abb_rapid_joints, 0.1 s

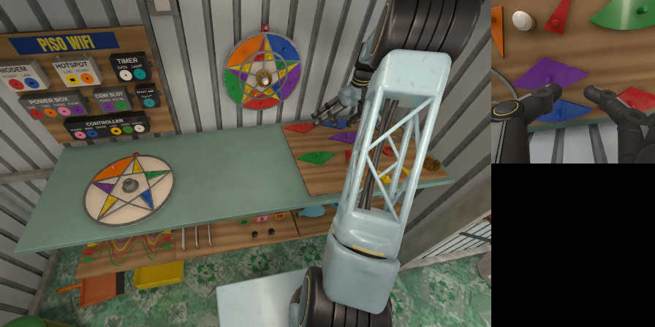R joints 27 37 -5 85 4 59 -109, 707 -370 106, 0 1 -100, 23 97 1, 30, tips 0 -28 176, 30 125 157, 0 26 178, -30 123 159. Torso joints 334. Base. Camera 17 189 723, 65 -13 -75, -19 -98 0
MoveAbsJ [26.8,36.9,-4.7,84.9,3.9,58.9,-109.4], vmax, fine, tool0;
g_MoveTo 30.4;
Set_thumb [0.0,-28.1,176.1];
Set_index [30.3,124.7,156.9];
Set_middle [0.0,25.5,177.5];
Set_ring [-30.3,122.7,158.9];
Set_torso [334.3];
Set_base [0.0,0.0,0.0];

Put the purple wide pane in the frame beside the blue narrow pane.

MoveAbsJ [26.6,41.0,-9.7,80.4,7.5,59.3,-114.2], vmax, fine, tool0;
g_MoveTo 30.7;
Set_thumb [0.0,-28.1,176.2];
Set_index [30.3,124.8,156.8];
Set_middle [0.0,26.4,177.4];
Set_ring [-30.3,124.9,156.8];
Set_torso [333.1];
